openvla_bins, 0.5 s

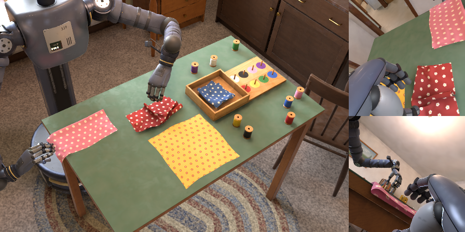R -512 152 1595, 79 -11 60, 33 -74 -58, 66, tips 15 6 124, 21 87 125, 4 87 125, -13 87 121, -27 89 109. L -79 -96 1645, -4 66 75, 47 -65 60, 40, tips 15 -19 124, 21 -75 125, 4 -74 125, -12 -75 121, -28 -78 109. Base. Camera 1310, 4 -66 -75

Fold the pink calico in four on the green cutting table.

129 128 130 128 128 128 176 128 128 128 128 128 128 128 128 128 128 128 128 128 128 128 129 126 128 128 128 128 107 128 128 128 128 128 128 128 128 128 128 128 128 128 128 128 128 128 128
